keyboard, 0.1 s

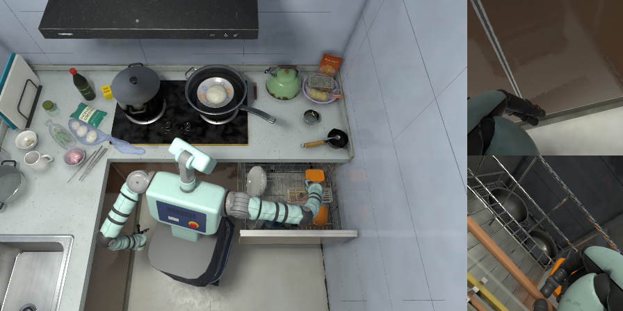R 447 1813 628, 1 100 -8, 0 8 100, 0, tips 15 31 90, 16 47 91, 6 37 57. L -556 1928 388, 26 78 56, 88 -43 19, 81, tips 13 10 103, 18 -89 104, 3 -89 105. Base. Camera 2390, 0 91 42, 100 0 0

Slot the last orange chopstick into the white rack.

R> d6 f13 s2 i2 l1
